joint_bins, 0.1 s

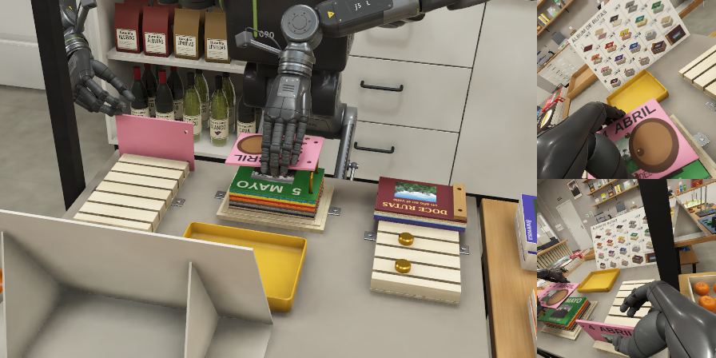R joints 82 91 -79 120 -54 28 -157, 442 -249 932, -2 83 -56, 100 2 0, 33, tips 15 23 125, 23 71 126, 6 71 125, -10 40 66, -21 39 60. L joints 128 30 -116 114 70 -66 92, 518 79 915, 2 -3 -100, -100 -3 -2, 96, tips 14 16 122, 22 -108 123, 4 -106 125, -12 -107 121, -27 -101 104. Torso joints 188. Camera 1547 304 1531, -82 -19 -54, -24 97 2

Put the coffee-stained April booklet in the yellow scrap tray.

128 128 128 129 128 128 128 89 128 128 128 128 128 128 128 128 128 128 128 128 128 128 128 123 122 130 109 131 132 116 247 128 128 128 128 128 128 128 128 128 128 128 128 128 128 128 128
